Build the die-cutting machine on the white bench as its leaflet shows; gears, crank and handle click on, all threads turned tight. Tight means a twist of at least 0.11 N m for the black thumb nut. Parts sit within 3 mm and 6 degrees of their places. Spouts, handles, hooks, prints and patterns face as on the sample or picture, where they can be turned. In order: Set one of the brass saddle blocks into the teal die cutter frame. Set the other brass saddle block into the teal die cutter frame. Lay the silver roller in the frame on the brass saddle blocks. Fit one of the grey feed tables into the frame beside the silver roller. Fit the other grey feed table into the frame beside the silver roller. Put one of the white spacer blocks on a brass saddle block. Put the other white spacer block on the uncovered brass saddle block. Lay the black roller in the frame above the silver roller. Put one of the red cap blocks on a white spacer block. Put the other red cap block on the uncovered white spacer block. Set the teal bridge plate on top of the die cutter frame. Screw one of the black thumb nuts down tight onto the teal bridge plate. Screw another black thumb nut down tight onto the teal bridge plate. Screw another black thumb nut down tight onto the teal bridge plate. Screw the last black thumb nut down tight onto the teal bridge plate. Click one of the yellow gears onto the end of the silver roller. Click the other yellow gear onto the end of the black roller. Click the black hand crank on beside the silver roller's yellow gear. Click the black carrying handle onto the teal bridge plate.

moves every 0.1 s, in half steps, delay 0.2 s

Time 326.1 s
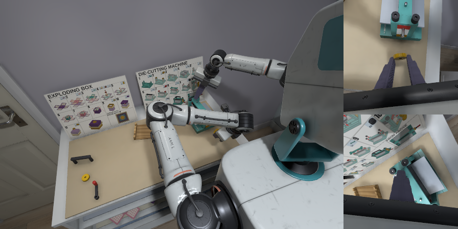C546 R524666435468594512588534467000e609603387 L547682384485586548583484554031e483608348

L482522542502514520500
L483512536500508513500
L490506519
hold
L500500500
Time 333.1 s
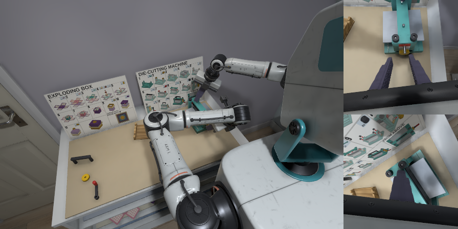C546 R525671435467594513588535467000e611605387 L541675391480584551588493547044e480619347

L426472465502476474500e410496451
L424480464499474473500
L423486467497472474500
L421488468498472476500
L418490467498472476500
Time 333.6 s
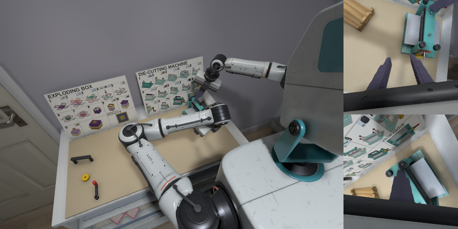C546 R525671435467594513588535467000e611605387 L523669383488587548573475563051e460621337

L419490469498470476500
L418494470497470479500
L418494472497470479500
L418496472499470478500
L418496470500470479500
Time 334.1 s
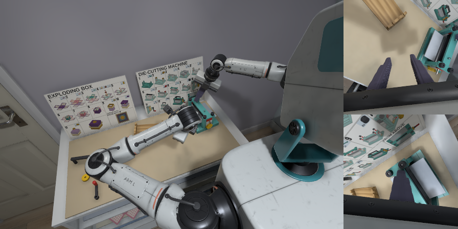C546 R525671435467594513588535467000e611605387 L501666374495589545546462580051e440623314

L418498470500470479500
L418498472499470478500
L417498472499470478500
L415500473502470478500
L417502472502470478500
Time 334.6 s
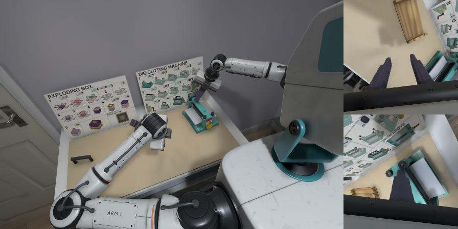C546 R525671435467594513588535467000e610605387 L478665366502590544512456589051e429621283

L417502472502470478500
L418502474502472478500
L418502474504472477500
L416504475505470477500
L416504475505472477500
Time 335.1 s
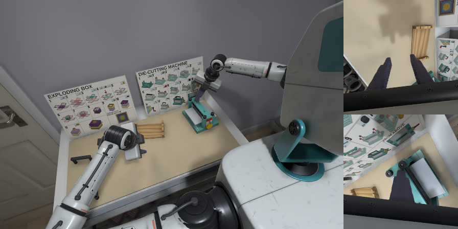C546 R525671435467594513588535467000e610605387 L455665358508588547478455587051e431613256

L418506474505474477500
L416506475504474475500
L416508475504474475500
L418508474506474474500
L419510476506476474500
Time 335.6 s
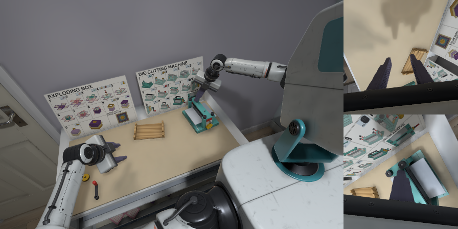C546 R525671435467594513588535467000e610605387 L432666351515582555446460574051e437606241

L419510476507478471500
L420514478507478471500
L420516478507480471500
L421518477507480471500
L421522477508482468500
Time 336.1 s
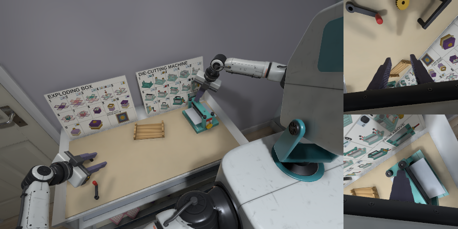C546 R525671435467594513588535467000e611605387 L410669344523573564423474558051e437607240

L425530479508482468500
L431534483507484471500
L455528488504490482500
L479522495501494490500
L488516500501496493500
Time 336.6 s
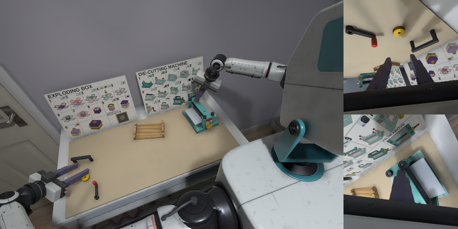C546 R525671435467594513588535467000e611605387 L391676339532561573410495544051e432614252

L490516499501496493500
L493514499502496495500
L496508500
hold
hold
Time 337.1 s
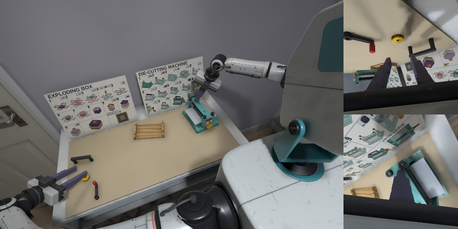C546 R525671435467594513588535467000e611605387 L388680338534557575409500541051e431618259

hold
L499508503
L499516503
L501522502
L500522500
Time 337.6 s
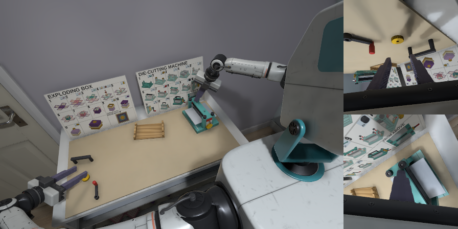C546 R525671435467594513588535467000e610605387 L388681338534557575409500541051e431619259

L500526500
L500536500
L501544502
L499536503
L498522501e503522505
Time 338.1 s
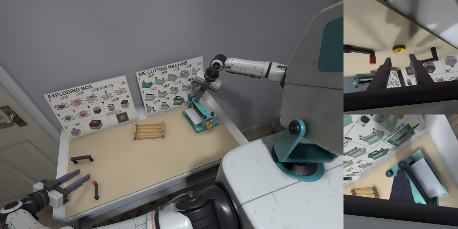C546 R525671435467594513588535467000e610605387 L388689338534557575409500541051e431623261

L498510501
hold
hold
L500500500500500500460
L500500500500500500460
L500502500500500500460
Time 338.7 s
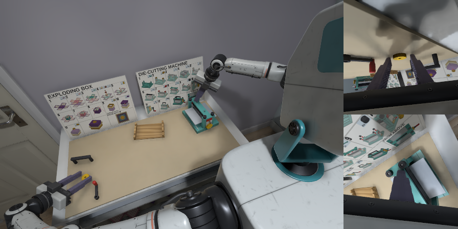C546 R525671435467594513588535467000e610605387 L388693338534557575409500541051e431628263

hold
L500502500500500500460
L499500503500500500490
L499500503500500500490
L500500500500500500490
L500502500
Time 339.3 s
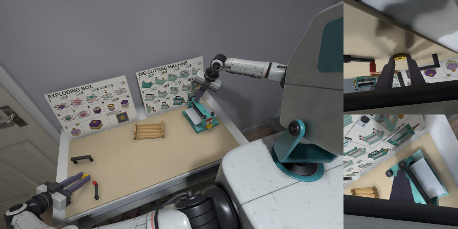C546 R525671435467594513588535467000e610605387 L388693338533557575409500541032e431628262

hold
hold
hold
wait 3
Le503510496
hold
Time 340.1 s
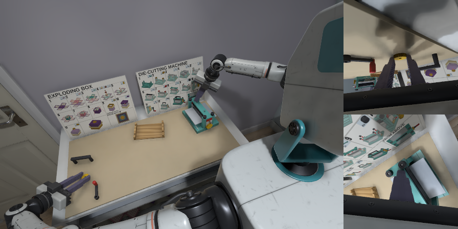C546 R525671435467594513588535467000e610605387 L388693338533557575409500541031e431628262

Le504516495
Le504520495
Le505520497
Le505518497
Le507520496
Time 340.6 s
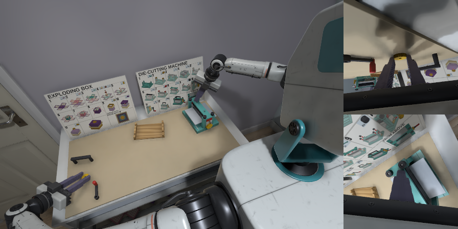C546 R525671435467594513588535467000e610605387 L388693338533557575409500541031e432631261

L499500503e506522499
Le505522502
Le506522503
Le507524505
Le508524507
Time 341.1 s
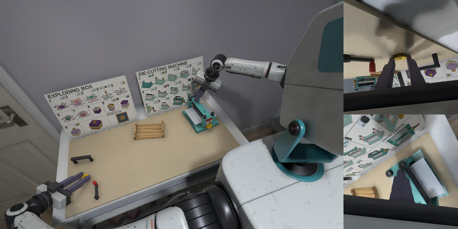C546 R525671435467594513588535467000e610605387 L388693338533557575409500541031e433637261

Le508524507
Le507524510
Le507524512
Le508524514
Le509524516
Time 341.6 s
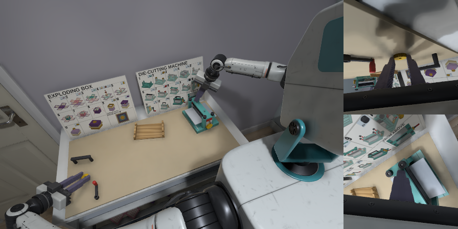C546 R525671435467594513588535467000e610605387 L388693338533557575409499541031e435643263

Le508522519
Le506520519
L501500502e506518519
L503480501497502504500
L508458502496504509500
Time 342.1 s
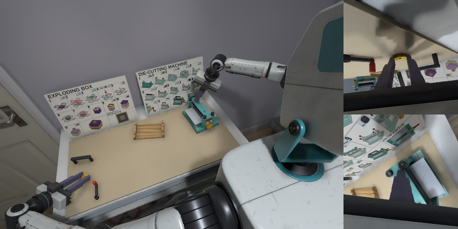C546 R525671435467594513588535467000e610605387 L388693338533557575409500541031e438649267

L526452506496508518500
L550456512495512523500
L565462515493514529500
L576468518494518531500
L584476520494520531500
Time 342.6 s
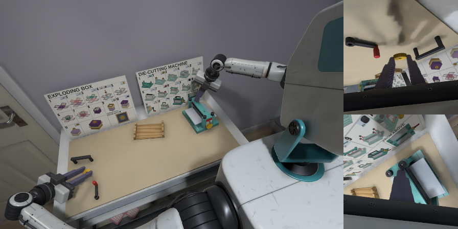C546 R525671435467594513588535467000e610605387 L396683340528566570412487547031e441654261

L587480521493522529500
L587482521493524529500
L587486521493524529500
L587488521492526527500
L587488521492526527500
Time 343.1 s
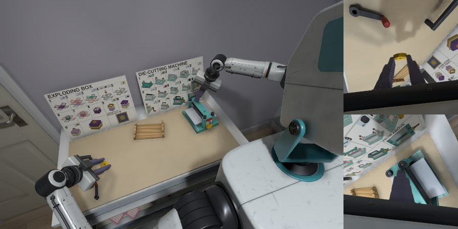C546 R525671435467594513588535467000e610605387 L418676344519577561430467563031e447659253

L587490521494526526500
L587492521494528526500
L585492522493530524500
L586494524495530523500
L587494526496530523500
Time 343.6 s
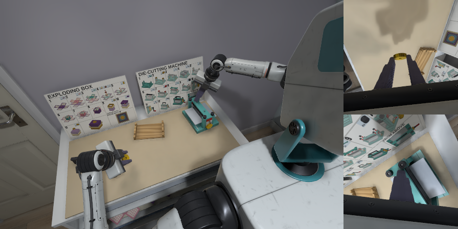C546 R525671435467594513588535467000e610605387 L442673350510585552458457580031e446657252

L589494525498530522500
L586494524498530522500e469462551
L584494525497530520500e477480571
L582496526497530520500e486496587
L583498528498530522500e499512603
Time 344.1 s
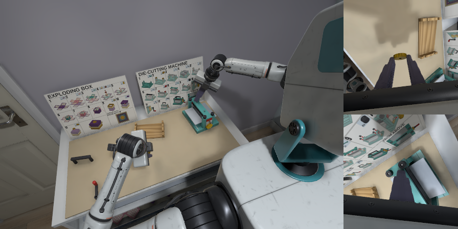C546 R525671435467594513588535467000e610605387 L466672356504589546492454589031e437645261

L586498528498532522500e508516612
L588498527498532522500e515506615
L588498527500532521500e520490612
L586500528500532521500e524474610
L586502528500530521500e528462610
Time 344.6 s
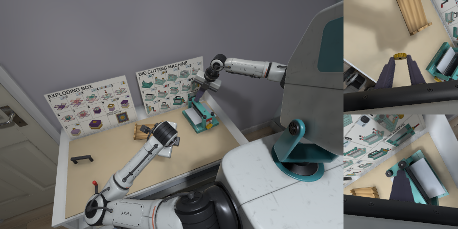C546 R525671435467594513588535467000e610605387 L490671363498590544527458586031e437647290

L584504529501530522500e536450608
L584504529499532523500e546442605
L585504531499532523500e554434600
L584506534499530523500e562430594
L583508535501528522500e571420584
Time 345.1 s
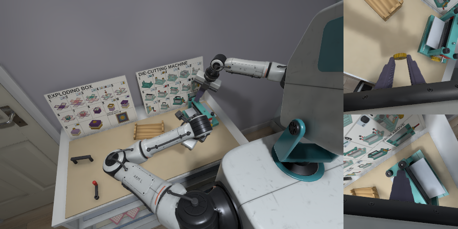C546 R525671435467594513588535467000e610605387 L513671371492588546560468573031e447635320

L581510536500528525500e582432576
L577512538500528525500e589458563
L576518543500528525500
L568526550500526525500
L550528550499522523500
